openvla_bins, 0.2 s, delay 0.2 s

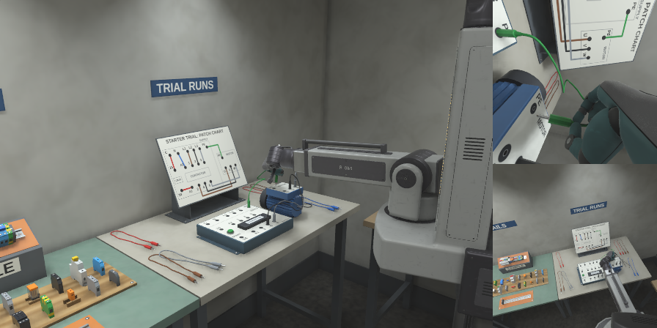R 140 44 1701, 55 43 72, -69 -26 68, 0, tips 17 41 103, 20 54 103, 7 34 76, -8 29 69, -17 31 61. Base. Camera 667, -1 -97 -26

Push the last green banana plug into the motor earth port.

128 129 130 135 128 137 0 128 128 128 128 128 128 128 128 128 128 128 128 128 128 128 128 128 128
